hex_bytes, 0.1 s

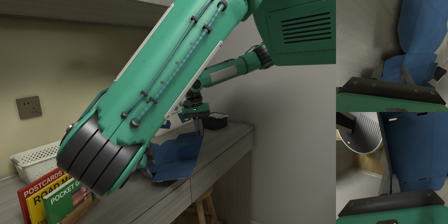R 110 307 927, 10 99 -3, -97 10 24, 3. L -96 382 775, 20 84 50, 16 -54 83, 46. Base. Camera 412, -2 22 98, 100 8 0

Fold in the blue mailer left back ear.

800800800800800800FFF800800800800800800964800800800
